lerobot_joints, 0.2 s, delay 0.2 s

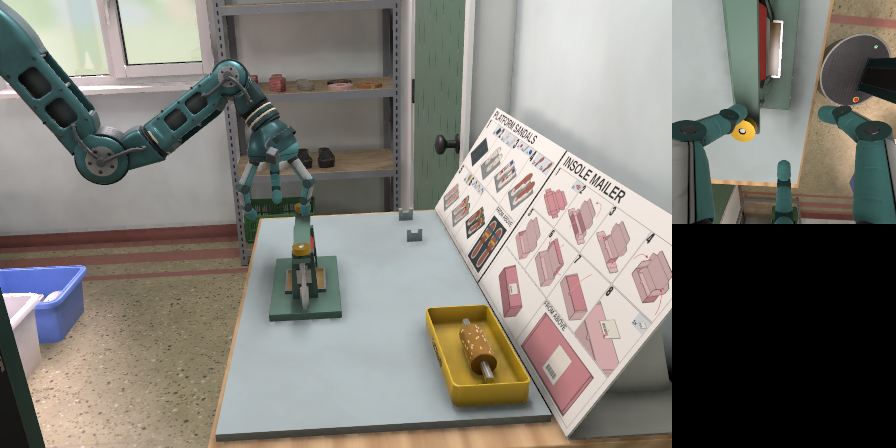R joints -13 22 102 -23 -89 -150, 534 61 1042, 1 0 -100, -92 40 -1, 93, tips 0 -57 152, 46 27 153, -46 27 153. Torso joints 828. Base. Camera 656 -984 1413, -1 93 -37, 100 0 -4
{"j1.pos": -13.1, "j2.pos": 21.7, "j3.pos": 101.6, "j4.pos": -22.9, "j5.pos": -89.2, "j6.pos": -150.0, "grip.pos": 63, "thumb_x.pos": 0.0, "thumb_y.pos": -56.8, "thumb_z.pos": 152.3, "index_x.pos": 46.2, "index_y.pos": 26.7, "index_z.pos": 152.8, "middle_x.pos": -46.4, "middle_y.pos": 26.8, "middle_z.pos": 152.6, "t1.pos": 828.3, "forward.pos": 0.0, "left.pos": 0.0, "turn_left.pos": 0.0}

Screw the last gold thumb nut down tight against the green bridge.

{"j1.pos": -17.1, "j2.pos": 20.1, "j3.pos": 104.0, "j4.pos": -25.1, "j5.pos": -91.4, "j6.pos": -147.4, "grip.pos": 61, "thumb_x.pos": 0.0, "thumb_y.pos": -51.6, "thumb_z.pos": 152.3, "index_x.pos": 46.5, "index_y.pos": 26.8, "index_z.pos": 152.8, "middle_x.pos": -47.0, "middle_y.pos": 26.5, "middle_z.pos": 152.6, "t1.pos": 828.3, "forward.pos": -0.1, "left.pos": 0.0, "turn_left.pos": 0.0}
